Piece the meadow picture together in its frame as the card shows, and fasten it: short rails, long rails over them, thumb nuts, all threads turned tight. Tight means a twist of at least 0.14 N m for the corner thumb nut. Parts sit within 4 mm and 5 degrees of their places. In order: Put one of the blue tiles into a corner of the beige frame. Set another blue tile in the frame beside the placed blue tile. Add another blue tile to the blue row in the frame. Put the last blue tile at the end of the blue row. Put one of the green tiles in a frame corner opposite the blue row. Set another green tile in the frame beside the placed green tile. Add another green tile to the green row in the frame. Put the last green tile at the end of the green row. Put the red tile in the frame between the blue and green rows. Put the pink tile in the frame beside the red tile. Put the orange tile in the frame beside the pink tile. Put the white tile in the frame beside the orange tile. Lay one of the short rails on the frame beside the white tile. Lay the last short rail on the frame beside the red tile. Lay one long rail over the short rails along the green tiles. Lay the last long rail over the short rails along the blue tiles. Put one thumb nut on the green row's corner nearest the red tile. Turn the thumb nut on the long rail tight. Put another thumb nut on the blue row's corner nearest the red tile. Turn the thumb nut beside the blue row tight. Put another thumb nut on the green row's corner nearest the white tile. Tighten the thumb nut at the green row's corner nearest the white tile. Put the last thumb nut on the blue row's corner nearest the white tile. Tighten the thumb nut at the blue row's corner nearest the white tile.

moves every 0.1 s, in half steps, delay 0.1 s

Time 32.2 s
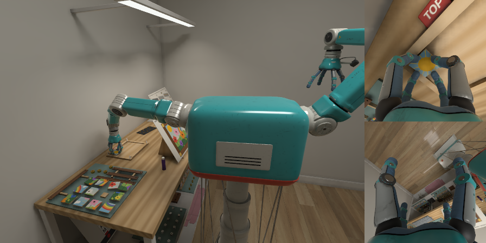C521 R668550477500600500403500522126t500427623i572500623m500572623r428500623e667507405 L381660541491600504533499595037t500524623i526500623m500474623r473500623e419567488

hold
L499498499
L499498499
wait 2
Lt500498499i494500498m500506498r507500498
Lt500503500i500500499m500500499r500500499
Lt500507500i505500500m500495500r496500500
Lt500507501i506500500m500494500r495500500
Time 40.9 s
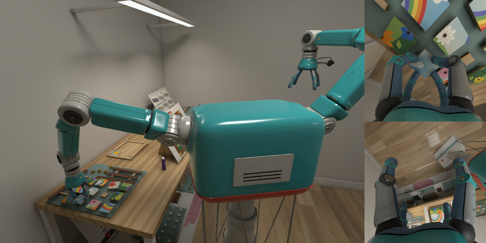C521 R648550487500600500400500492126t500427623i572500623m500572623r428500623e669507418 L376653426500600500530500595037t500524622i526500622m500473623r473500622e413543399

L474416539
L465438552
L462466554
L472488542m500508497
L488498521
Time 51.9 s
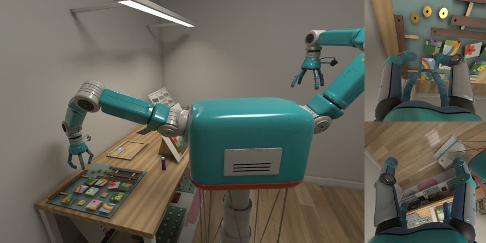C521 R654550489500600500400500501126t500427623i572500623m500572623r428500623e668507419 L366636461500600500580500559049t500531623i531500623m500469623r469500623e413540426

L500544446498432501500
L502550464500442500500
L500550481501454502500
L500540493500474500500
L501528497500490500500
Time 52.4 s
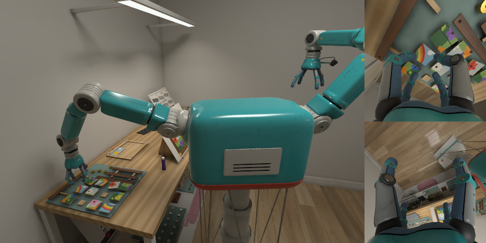C521 R654550489500600500400500501126t500427623i572500623m500572623r428500623e668507419 L365648448500600500534500594049t500531623i531500623m500469623r469500623e412542427

L499514498
hold
hold
L500496500
hold
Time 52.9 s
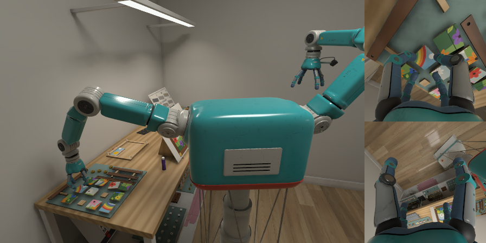C521 R654550489500600500400500501126t500427623i572500623m500572623r428500623e668507419 L366652448500600500530500595049t500531623i531500623m500469623r469500623e411545428

hold
hold
L500514500
L499530498
L499534498
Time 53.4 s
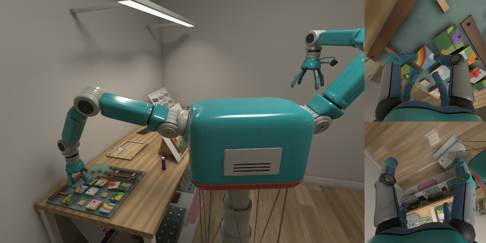C521 R654550489500600500400500501126t500427623i572500623m500572623r428500623e668507419 L366653448500600500530500595049t500531623i531500623m500469623r469500623e410546428

L499528498
hold
L500502500
hold
hold
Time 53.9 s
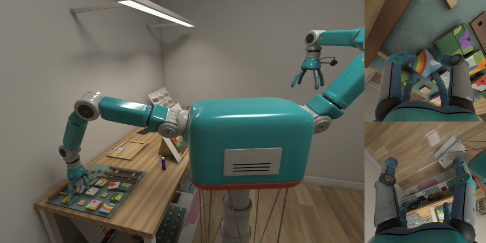C521 R654550489500600500400500501126t500427623i572500623m500572623r428500623e668507419 L365659448500600500530500595049t500531623i531500623m500469623r469500623e409550430

hold
Lt500496500i496500500m500505500r505500500
Lt500495500i495500500m500506500
Li495500500r506500500
Lt500499499i498500499m500503499r502500499
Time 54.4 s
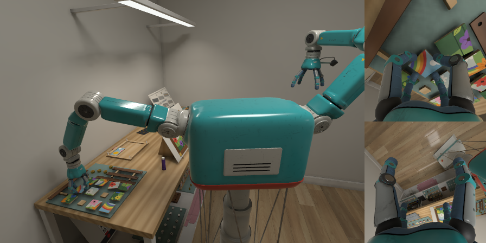C521 R654550490500600500400500501126t500427623i572500623m500572623r428500623e668507419 L365659448500600500530500595045t500529623i530500623m500471624r471500624e409550430

Lt500496498i494500498m500507497r507500497
Lt500493498i489500497m500512496r512500496
Lt500493498i489500497
hold
hold
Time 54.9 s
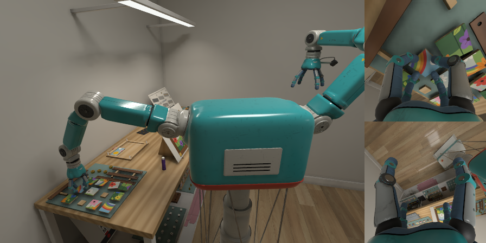C521 R654550489500600500400500501126t500427623i572500623m500572623r428500623e668507419 L365659448500600500530500595037t500524622i526500623m500474623r474500623e409550430

L500480500
L500454500
L500424500
L502408499
L502410499
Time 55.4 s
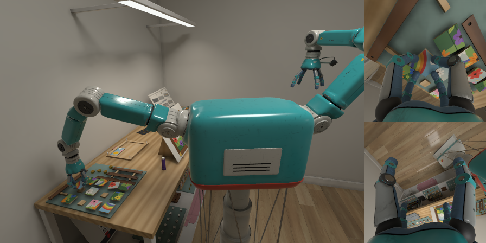C521 R653550490500600500400500501126t500427623i572500623m500572623r428500623e668507419 L365650448500600500530500595037t500524622i526500623m500474623r474500623e411544427

L500426500e521462473
L500458500
L500486500
hold
hold
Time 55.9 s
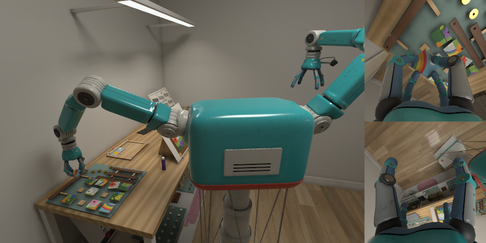C521 R654550489500600500400500501126t500427623i572500623m500572623r428500623e668507419 L366635448500600500530500595037t500524622i526500623m500474623r474500623e415535422

B501500499
B509500493
B523500481
R501500509 L501498509 B537499466
L502498515 B548498454
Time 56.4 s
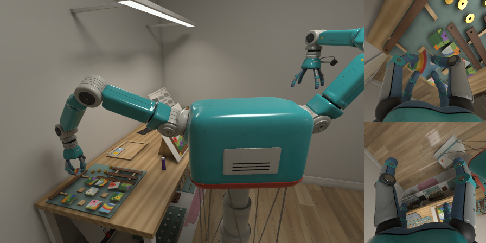C521 R655549491500600501400500503126t500427623i572500623m500572623r428500623e668507422 L366635454500600501531499595037t500524622i526500623m500474623r474500623e416535429

R504502509 L502498511 B553499450
B550499451
B544498457
B531497471
L502496496 B516496487
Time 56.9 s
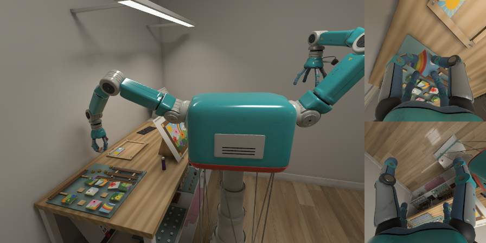C521 R666550502500600500402500518126t500427623i572500623m500572623r428500623e669507430 L375635510500600500546500589037t500524622i526500623m500474623r474500623e420535476

R498496491 L498496489
hold
hold
hold
hold
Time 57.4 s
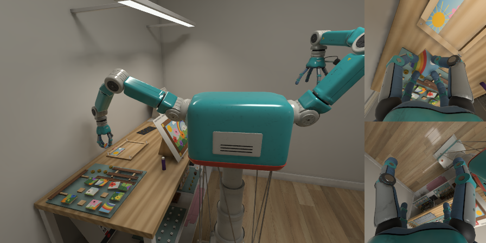C521 R668549502500600501402500521126t500427623i572500623m500572623r428500623e668507431 L377635518500600500548500588037t500524622i526500623m500474623r474500623e421535484

hold
hold
hold
hold
L501498507 B500500500
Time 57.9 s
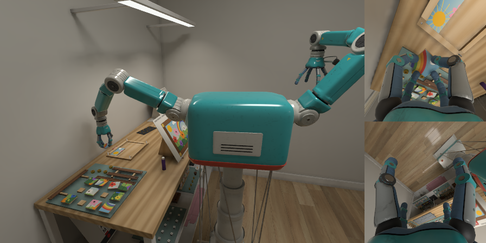C521 R668550503500600501402500520126t500427623i572500623m500572623r428500623e668507431 L377635517500600500548500588037t500524622i526500623m500474623r474500623e421535483

L502498509
L504498513
L505498517
L506498522500496500500
L507498523500488500500
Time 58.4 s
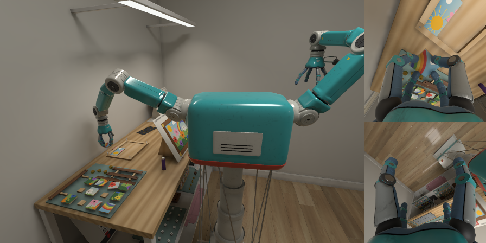C521 R668550503500600500402500520126t500427623i572500623m500572623r428500623e668507431 L377635521500600500548500588037t500524622i526500623m500474623r474500623e421536484

L509498527500474500500
L508498530501462501500
L508498533500450503500
L508498536501442501500
L510500537501436501500
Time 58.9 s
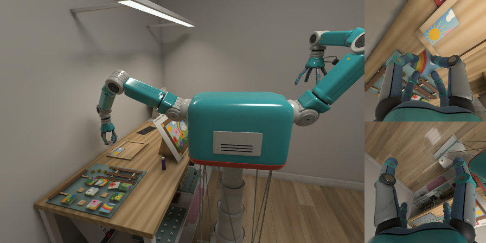C521 R668550503500600500402500520126t500427623i572500623m500572623r428500623e669507431 L380635528499600500521500598037t500524622i526500623m500474623r474500623e420537487

L511498539503432503500
L511498539503424503500
L511498539503420503500
L509498540503416503500
L509498540504414502500
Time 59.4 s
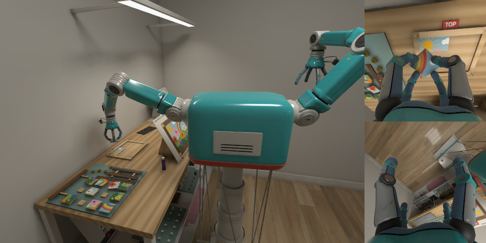C521 R668550503500600500402500520126t500427623i572500623m500572623r428500623e669507431 L382635539497600501457498590037t500524622i526500623m500474623r474500623e419540490

L511500539504410502500
L511500539504408502500
L511500539504410502500
L509502540507410502500
L510506537507412502500
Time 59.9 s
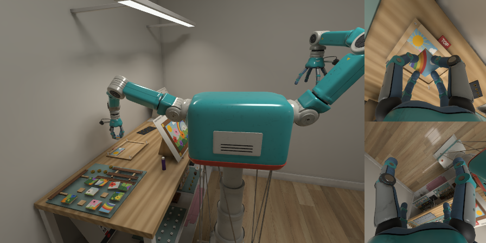C521 R668550503500600500402500520126t500427623i572500623m500572623r428500623e669507431 L385636550495600501404495529037t500524622i526500623m500474623r474500623e418545494

L511510539507410502500
L510514537507416502500
L508520533507418502500
L507524529506422500500
L506528524506426500500
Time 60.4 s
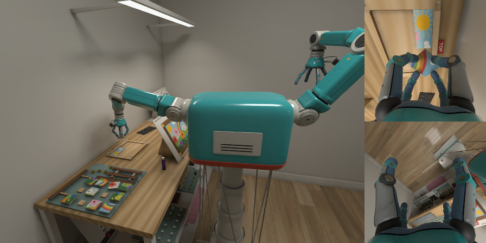C521 R668550504500600500402500520126t500427623i572500623m500572623r428500623e669507431 L388639560493600502413495452037t500524622i526500623m500474623r474500623e417554498

L506532519506434500500
L505532514507442502500e502520517
L502530509506450500500
L500526506506458500500
L500526500503472500500
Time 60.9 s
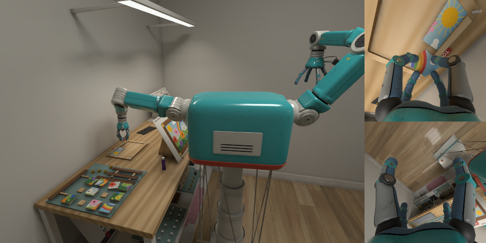C521 R668550504500600500402500520126t500427623i572500623m500572623r428500623e669507431 L389648565491600503454499411037t500524622i526500623m500474623r474500623e417561503

L500522500501486501500
L500520500
L500516500
L500512500
L500510500
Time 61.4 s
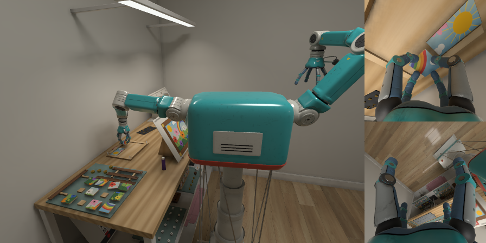C521 R668550504500600500402500520126t500427623i572500623m500572623r428500623e669507431 L389654565490599503467500406037t500524622i526500623m500474623r474500623e417565505

hold
hold
hold
hold
hold
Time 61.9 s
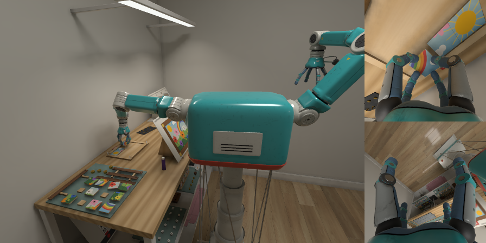C521 R668550504500600500402500520126t500427623i572500623m500572623r428500623e669507431 L389656565490599503466500406037t500524622i526500623m500474623r474500623e417566505

hold
hold
L500504494503498497500
L499512490506498497500
L499516490
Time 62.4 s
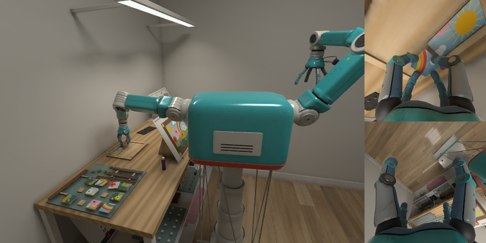C521 R668550504500600500402500520126t500427623i572500623m500572623r428500623e669507431 L389656565491600504467501406037t500524622i526500623m500474623r474500623e417566505

L500516497
L500512500
L499506499
L496500496
L496498496
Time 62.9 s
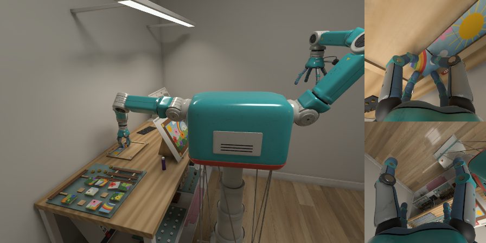C521 R668550504500600500402500520126t500427623i572500623m500572623r428500623e669507431 L389660564492599505467502406037t500524622i526500623m500474623r474500623e416568504

hold
L497498497
hold
hold
hold
Lt500497499i493500497m500508497r508500497
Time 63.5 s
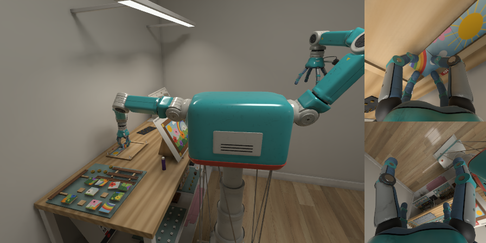C521 R668550504500600500402500520126t500427623i572500623m500572623r428500623e669507431 L388660564492599506467502406037t500524622i526500623m500474623r474500623e416568504

Lt500502500i499500499m500501499r501500499
Lt500506501i504500500m500496500r496500500
Lt500507501i505500500m500494500r495500500
Li505500501r494500501
Lr497500500
Li501500500m500499500
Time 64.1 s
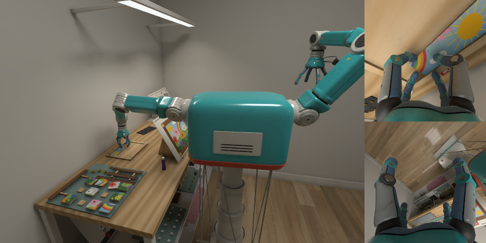C521 R668550504500600500402500520126t500427623i572500623m500572623r428500623e669507431 L388660564491599505467502406047t500531623i530500623m500470623r470500623e416568504

hold
hold
L500478500
L500456500499500499500
L503432497497500494500
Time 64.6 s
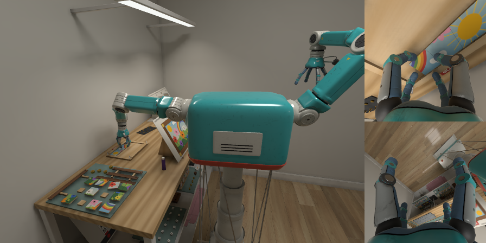C521 R668550504500600500402500520126t500427623i572500623m500572623r428500623e669507431 L388659564492600505467502406049t500531623i531500623m500469623r469500623e416567504

L506418492495500491500
L511410479495500491500
L522416464495500491500
L528444453495500494500
L528474453496500496500
